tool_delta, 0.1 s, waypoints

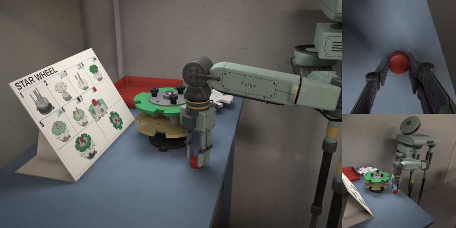R 66 487 844, 0 100 0, 74 0 -67, 34. Base. Camera 1380, -1 39 92, 100 1 0

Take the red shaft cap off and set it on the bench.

R500500500500500500514
